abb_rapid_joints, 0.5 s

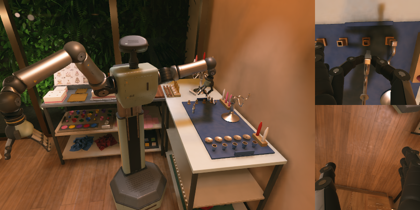R joints 149 17 122 83 40 61 68, 438 -630 361, 0 0 -100, 0 100 0, 126, tips 0 -75 145, 23 74 147, 0 74 147, -23 74 147. L joints 125 64 80 80 63 21 4, -51 786 137, -14 3 -99, 43 90 -3, 8, tips 0 14 144, 23 -87 141, 0 -12 145, -23 -87 141. Torso joints 777. Base. Camera 1221 -414 914, -78 40 -48, 45 89 1
T_ROB_R: MoveAbsJ [148.6,17.0,121.6,82.5,39.9,60.7,67.9], vmax, fine, tool0;
T_ROB_R: g_MoveTo 126.1;
T_ROB_R: Set_thumb [0.0,-75.3,145.1];
T_ROB_R: Set_index [23.0,73.6,146.7];
T_ROB_R: Set_middle [0.0,73.6,146.7];
T_ROB_R: Set_ring [-23.0,73.6,146.7];
T_ROB_L: MoveAbsJ [125.5,63.7,79.5,79.7,62.7,21.1,3.8], vmax, fine, tool0;
T_ROB_L: g_MoveTo 8.1;
T_ROB_L: Set_thumb [0.0,14.1,143.8];
T_ROB_L: Set_index [23.0,-86.5,141.3];
T_ROB_L: Set_middle [0.0,-11.7,145.4];
T_ROB_L: Set_ring [-23.0,-86.6,141.2];
Set_torso [776.7];
Set_base [0.0,0.0,0.0];

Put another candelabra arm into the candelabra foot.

T_ROB_L: MoveAbsJ [123.6,56.2,77.2,81.7,70.4,21.0,-10.5], vmax, fine, tool0;
T_ROB_L: g_MoveTo 0.0;
T_ROB_L: Set_thumb [0.0,-11.7,129.7];
T_ROB_L: Set_index [23.0,-83.5,143.3];
T_ROB_L: Set_middle [0.0,25.4,120.4];
T_ROB_L: Set_ring [-23.0,-83.6,143.2];
